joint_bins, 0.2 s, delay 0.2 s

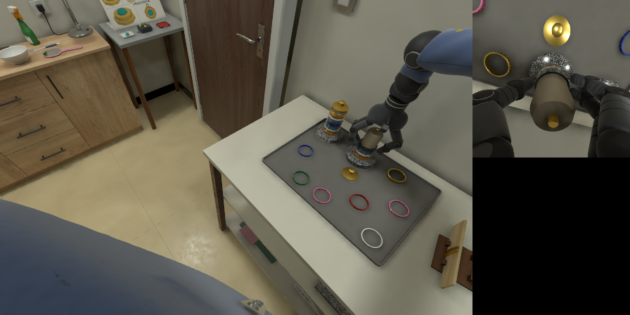R joints 102 9 -119 78 -65 17 66, 867 44 83, 0 1 -100, -8 100 1, 66, tips 0 -45 172, 15 43 174, -15 44 174. Torso joints 693. Camera 117 47 704, 49 41 -77, 64 -77 0

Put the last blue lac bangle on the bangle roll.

131 129 130 130 126 129 129 110 128 128 128 128 128 128 128 128 128 128
